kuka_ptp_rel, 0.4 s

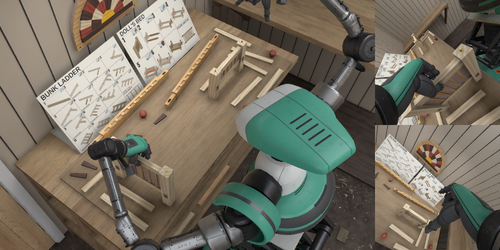R joints 31 122 26 97 120 -83 13, 390 -359 513, 19 -4 -98, 98 10 18, 72, tips 15 -12 123, 16 105 124, 6 43 75, -10 40 66, -21 39 60. L joints 83 60 -51 98 120 -95 -56, 452 209 224, 0 -5 -100, 18 98 -5, 12, tips 17 -33 124, 21 -61 126, 3 -57 125, -12 -54 122, -28 -54 109. Torso joints 209. Base. Camera -42 623 1320, 34 -47 -82, -81 -58 0

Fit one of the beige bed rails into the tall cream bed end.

R: PTP_REL {A1 16.65, A2 -11.73, A3 -15.19, A4 3.04, A5 -5.48, A6 1.36, A7 -11.80}
R: GRIP(71.5)
L: PTP_REL {A1 -0.08, A2 0.02, A3 -0.03, A4 0.01, A5 -0.02, A6 0.05, A7 -0.05}
L: GRIP(0.0)
